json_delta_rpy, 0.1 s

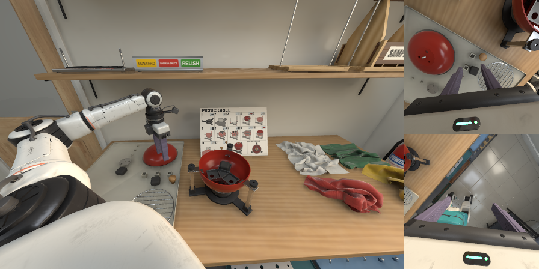R 336 -161 1258, 0 0 -100, 0 -100 0, 128. L 305 563 1001, 1 0 -100, -1 -100 0, 55. Base. Head 50 30. Camera 128 69 1387, 56 66 -50, 77 -64 0

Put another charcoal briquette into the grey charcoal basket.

{"left": {"position": {"x": -16.4, "y": 17.4, "z": -6.6}, "rotation": {"roll": -0.2, "pitch": -0.2, "yaw": 4.0}}}
